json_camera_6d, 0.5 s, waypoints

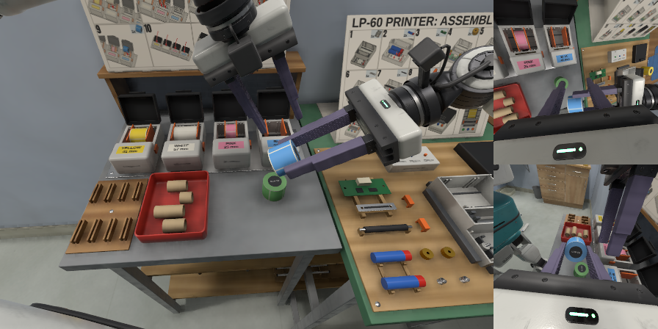R 72 -13 380, -86 38 34, -7 -75 66, 50. L 57 -83 404, 43 55 72, 90 -33 -29, 55. Base. Head 12 49. Camera 428, 0 -66 -75
{"right": {"position": [0.072, -0.013, 0.380], "rotation": [-0.501, -0.546, -0.672, -0.070, -0.748, 0.660], "gripper": 0.050}, "left": {"position": [0.057, -0.083, 0.404], "rotation": [-0.073, -0.770, 0.634, 0.898, -0.327, -0.295], "gripper": 0.055}, "base": [0.000, 0.000, 0.000], "head": [0.213, 0.848]}

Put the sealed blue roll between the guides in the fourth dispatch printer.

{"right": {"position": [0.072, -0.013, 0.380], "rotation": [-0.501, -0.545, -0.672, -0.070, -0.749, 0.659], "gripper": 0.040}, "left": {"position": [0.048, -0.029, 0.360], "rotation": [-0.065, -0.750, 0.658, 0.866, -0.370, -0.337], "gripper": 0.055}, "base": [0.000, 0.000, 0.000], "head": [0.213, 0.848]}
